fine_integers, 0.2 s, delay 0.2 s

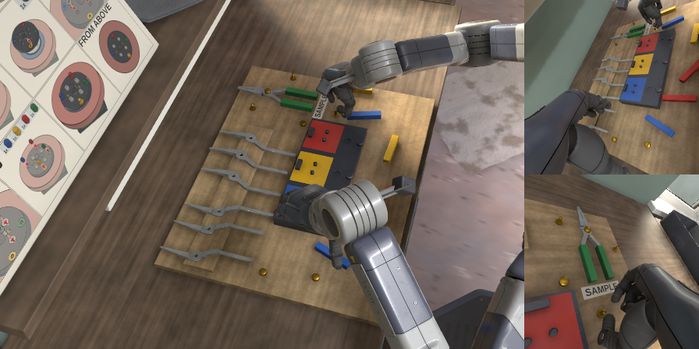R 503 -220 33, 0 0 -100, 71 -70 0, 9, tips 18 30 106, 18 64 108, 6 44 74, -10 40 66, -21 39 60. L 429 193 163, 0 0 -100, -71 71 0, 96, tips 15 12 123, 21 -106 124, 4 -106 125, -13 -107 122, -28 -104 102. Base. Camera 267 815 1094, 24 -59 -77, -95 -32 -5
50308,-22048,3257,28957,12153,26,890,1771,2976,10617,1778,6358,10763,631,4375,7406,-977,4026,6637,-2124,3914,5985,42931,19306,16329,11980,-29002,22,9600,1507,1198,12309,2109,-10565,12424,401,-10619,12530,-1253,-10690,12154,-2814,-10437,10222,0,0,0

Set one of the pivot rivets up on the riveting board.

50260,-22075,1558,28949,12179,39,909,1746,2968,10604,1688,6376,10750,625,4364,7459,-1017,4029,6616,-2058,3912,5978,42935,19292,16327,11979,-28998,14,9600,1507,1197,12309,2109,-10565,12424,401,-10619,12530,-1253,-10690,12154,-2814,-10437,10222,-2,9,-2
